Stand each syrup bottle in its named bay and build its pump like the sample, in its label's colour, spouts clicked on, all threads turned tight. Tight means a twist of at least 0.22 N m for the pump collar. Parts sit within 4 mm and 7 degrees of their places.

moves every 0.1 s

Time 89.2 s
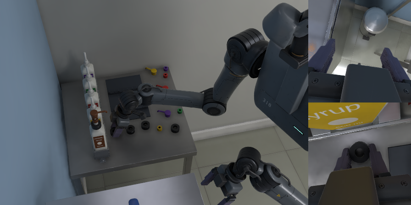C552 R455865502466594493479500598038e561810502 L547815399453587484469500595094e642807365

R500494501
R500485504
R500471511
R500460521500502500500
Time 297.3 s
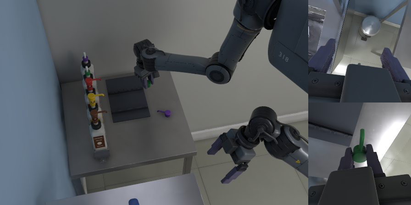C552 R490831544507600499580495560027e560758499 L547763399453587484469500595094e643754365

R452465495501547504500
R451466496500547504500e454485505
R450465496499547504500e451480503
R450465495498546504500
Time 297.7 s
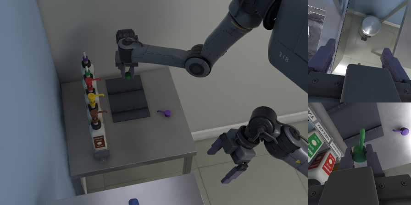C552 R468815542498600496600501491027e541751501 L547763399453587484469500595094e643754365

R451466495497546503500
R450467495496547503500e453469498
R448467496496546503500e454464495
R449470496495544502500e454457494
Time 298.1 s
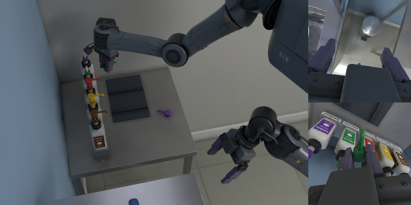C552 R446801540491599494570502429027e519737501 L547763399453587484469500595094e643754365

R451476497495534502500
R455485499497522502500
R468496501499511501500
R482503502500504501500
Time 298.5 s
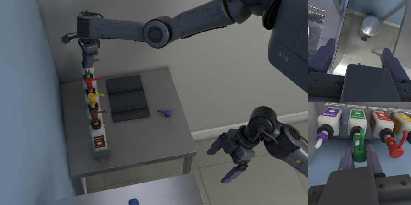C552 R429795540487599493546500411027e504718503 L547763399453587484469500595094e643754365

R493504502500501501500
R498502500
hold
hold
hold
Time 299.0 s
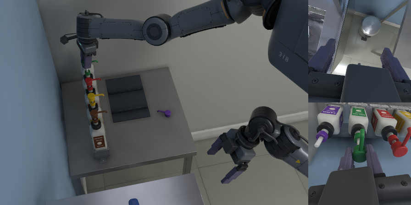C552 R428796540486599493546500411027e504717504 L547763399453587484469500595094e643754365

hold
R500502500
R500505500
R500508501
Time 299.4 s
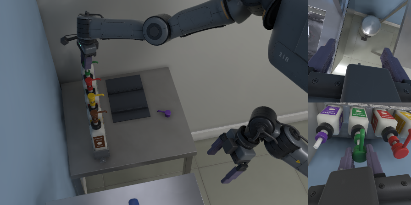C552 R428798540487599493546500411027e504717505 L547763399453587484469500595094e643754365

R499509501
R499507500
R500502499
hold
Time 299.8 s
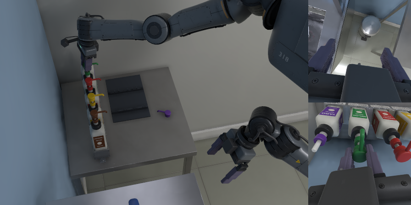C552 R428800541486599493546500411027e504717506 L547763399453587484469500595094e643754365

hold
hold
R501507499500499499500
R503515498
R505518496
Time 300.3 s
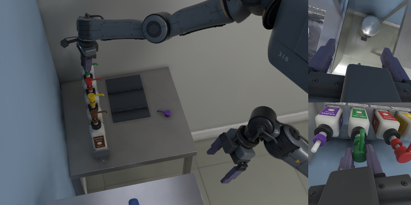C552 R427801541487599493546500411027e504716506 L547763400453587485469500595094e643754365

R509522494500500498500
R509523494
R509521495
R508514496
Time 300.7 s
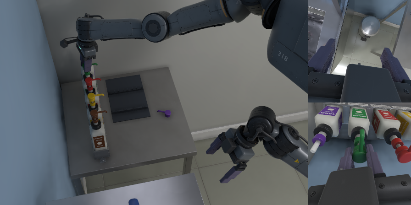C552 R427801541487599493546500411028e504716507 L546763400453587485469500595094e643754364

R506506498500499499500
R503500499500499500500
R501494500500500500500
R500493500
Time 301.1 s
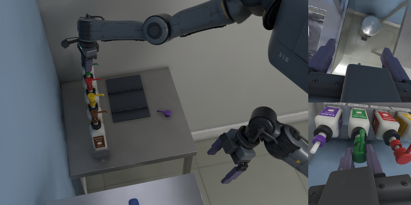C552 R428801540486599493546500411027e504717506 L547763399453587484469500595094e643754365

hold
R500499500
hold
R500500500
R500504500
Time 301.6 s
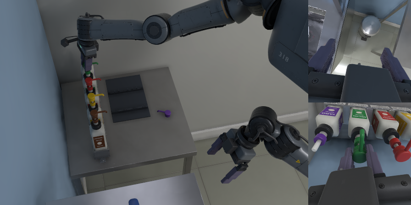C552 R428800540487599493546500411027e504717506 L547763399453587484469500595094e643754365

R500507500500500500518
R500505500
hold
hold
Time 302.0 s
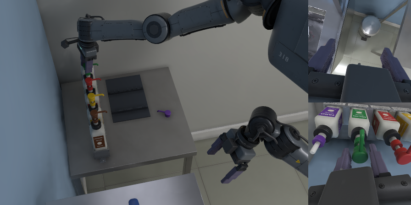C552 R428802540487599493546500411045e504716506 L547763399453587484469500595094e643754365

hold
hold
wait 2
R508500503
R516500506
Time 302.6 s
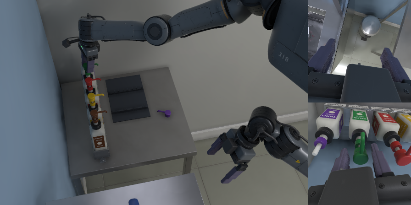C552 R430801541486599493546500411045e504718505 L547763399453587484469500595094e643754365

R526503507
R534506508499502499500
R543517506499509497500
R548527503498515494500
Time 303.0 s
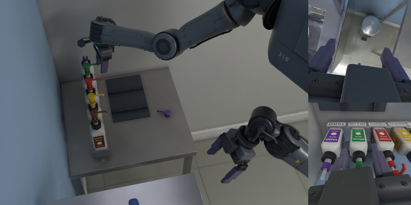C552 R446807544488599493538498407045e512729500 L547763400453587485469500595094e643754365

R553534496498519491500
R555537492499522489500
R556540488499523487500
R554539487500522487500e519517490
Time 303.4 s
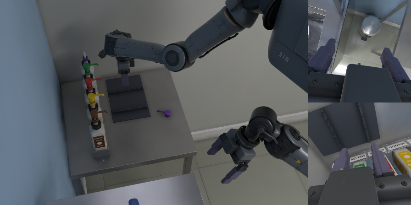C552 R470823540503600492504492400045e521738495 L547763399453587484469500595094e643754365

R554538486501522487500
R556538485502522487500
R557537484502518488500
R556536484502512489500
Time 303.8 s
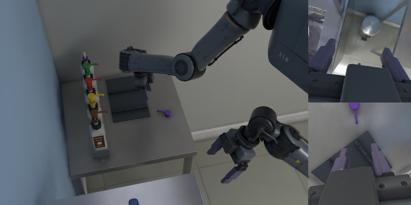C552 R495840533519598491474496404045e529745489 L547763399453587484469500595094e643754365

R553535485502506490500
R546533487501501492500
R530527492
R516519496500500498500
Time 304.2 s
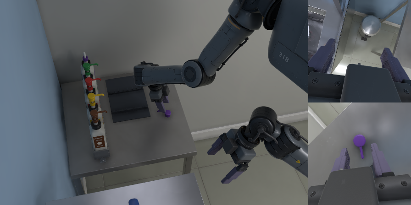C552 R512853528528596492471500404045e538750486 L547763399453587484469500595094e643754365

R505509499
hold
R500500500
R500500500
R500502500
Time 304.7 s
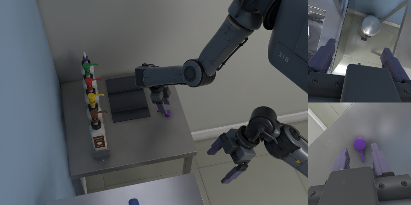C552 R513855528528595492471500404045e538750486 L547763399453587484469500595094e643754365

R502510500
R504519499
R506523498
R505521498
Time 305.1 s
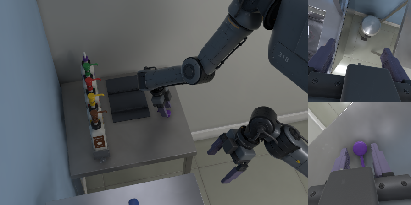C552 R514862527529595492471500404045e538750490 L547763399453587484469500595094e643754365

R503512498
R501503500
hold
R500500500500500500460
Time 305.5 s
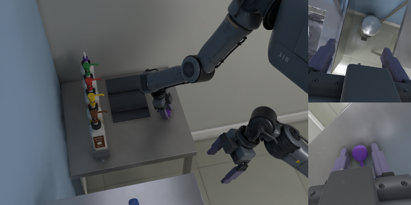C552 R515865527528595492471500404045e538750491 L547763399453587484469500595094e643754365

R500500500500500500460
R500500500500500500460
R500500500
hold
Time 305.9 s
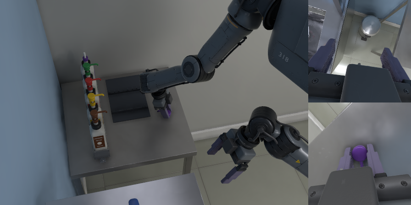C552 R515865527529595492471500404030e538750491 L547763399453587484469500595094e643754365

R500500500500500500470
hold
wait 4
R498495501
R495488502499498501500
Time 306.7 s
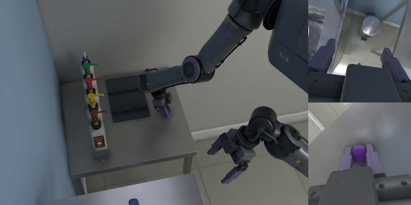C552 R515863527528596492471500404027e538750491 L547763399453587484469500595094e643754365

R486478505497491502500
R476469509495482503500
R468465512492470505500e500500505
R465466514489459508500
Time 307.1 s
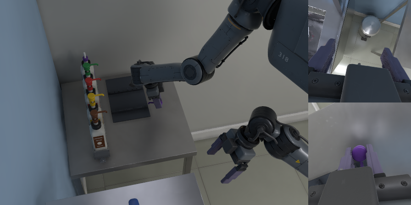C552 R503850532525597492507490401027e538750490 L547763399453587484469500595094e643754365

R466469514489454510500
R465470514490453512500
R465471513492454512500
R465471513493453512500
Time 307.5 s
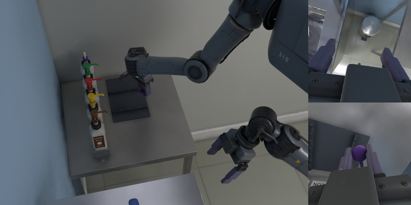C552 R488836538513599492572485432027e540751495 L547763399453587484469500595094e643754365

R464471513494453512500
R464471514496453512500
R465471514498453512500
R465471514499453512500
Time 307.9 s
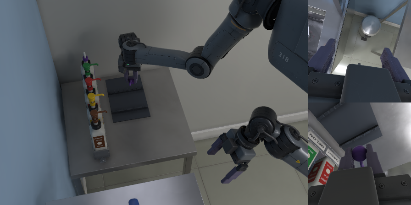C552 R472823544501600492600499499027e542752500 L547763399453587485469500595094e643754365

R464472514501453512500
R463471514502453512500
R463471513503454511500
R463472514505454512500
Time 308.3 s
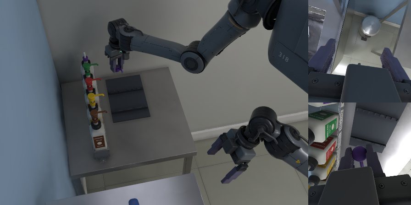C552 R456811550489599493575513565027e537749504 L547763399453587485469500595094e643754365

R463472513507453512500
R463472513508453512500
R461473513509454511500
R459475513510456511500
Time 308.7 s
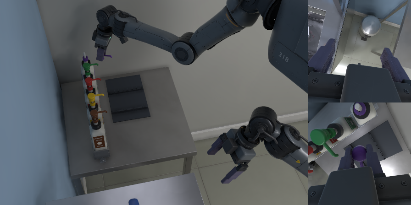C552 R439799556477597493511509599027e529743509 L547763399453587484469500595094e643754365

R456481513509465510500
R456489513507475507500
R468497510504486504500
R484502506
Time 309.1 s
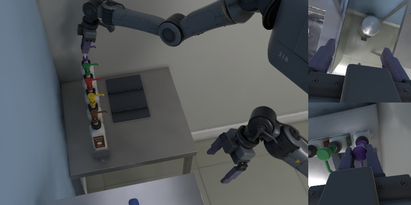C552 R424794561471595493478500598027e518731520 L547763400453587485469500595094e643754365

R495505502
R499503500
hold
hold
hold
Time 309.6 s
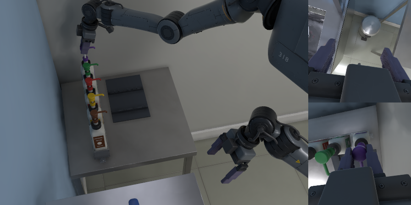C552 R423796561471595493478500598027e517728521 L547763399453587484469500595094e643754365

hold
R500502501
R501505501
R501508501
R500509501
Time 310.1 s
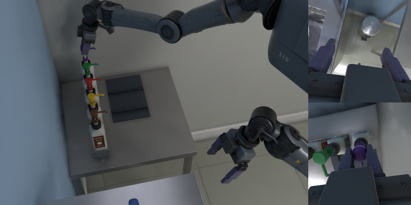C552 R423798562471595493478500598027e517728522 L547763399453587484469500595094e643754365

R500506500
hold
hold
hold
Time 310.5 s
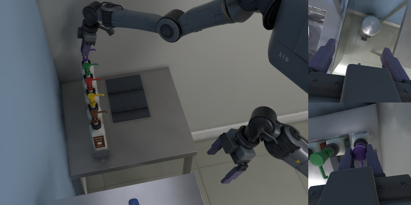C552 R423799562471595493479500598027e516728522 L547763399453587484469500595094e643754365

R502509498500500499500
R504517496500500498500
R507521494499500497500
R509527491499500497500
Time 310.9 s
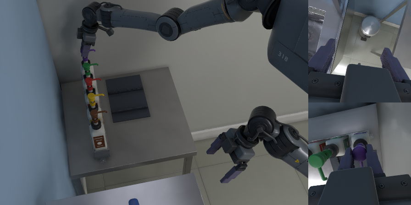C552 R423800562471596493479501598027e516727523 L546763400453587485469500595094e643754365

R510527491499499497500
R510525491
R508515494500500498500
R505506497501500499500
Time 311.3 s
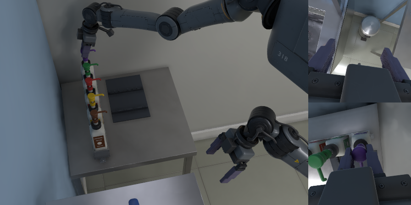C552 R423801562471595493478501598028e516727523 L546764400453587485469500595094e643754365

R502499499501500500500
R500493501
R499492502
hold
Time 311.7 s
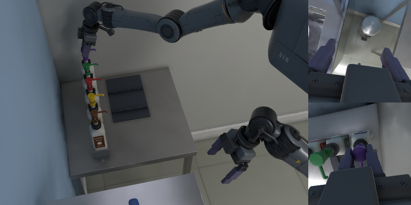C552 R423799562471595493478501598027e516728522 L547763399453587484469500595094e643754365

hold
hold
R500504500
R500508500501500500518
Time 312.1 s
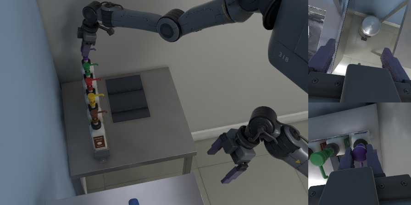C552 R423800562471595493478501598027e516727522 L547763399453587484469500595094e643754365

R500506501
hold
hold
hold
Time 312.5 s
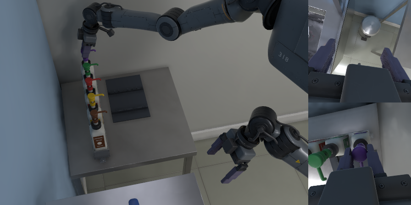C552 R423801562471596493478501598037e516727523 L547763399453587484469500595094e643754365

hold
hold
hold
hold
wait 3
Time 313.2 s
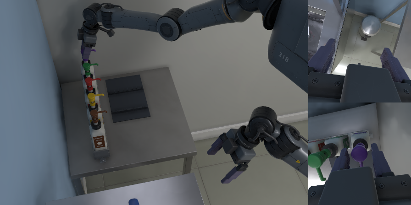C552 R423801562471596494478500598045e516727523 L547763399453587484469500595094e643754365

R502492500
R505483501
R512475501
R521472500
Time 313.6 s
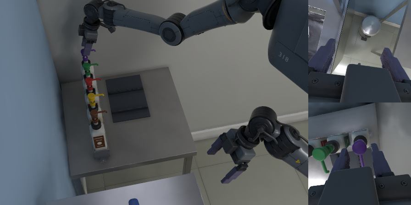C552 R426794562471595494478500598045e519732520 L547763399453587484469500595094e643754365

R535484492
R545500482499500500500
R546515474
R541520472
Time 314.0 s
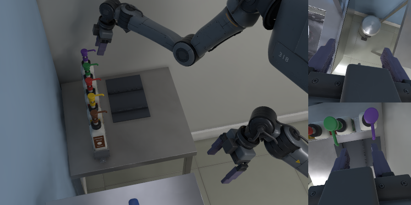C552 R443792555470595493478500598045e533746507 L547763399453587484469500595094e643754365

R531515478
R521507487
R510502494
hold
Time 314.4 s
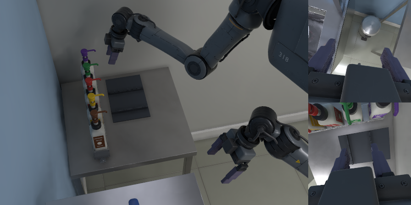C552 R453796549471595493478500598045e541752499 L547763399453587484469500595094e643754365

hold
hold
hold
hold
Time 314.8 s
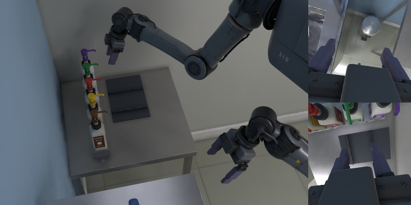C552 R453796548471595493478500598045e541752499 L547763399453587484469500595094e643754365

hold
hold
hold
hold
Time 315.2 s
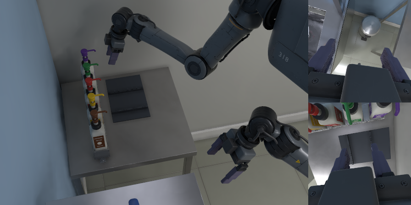C552 R453796548471595493478500598045e541752499 L547763399453587484469500595094e643754365

done
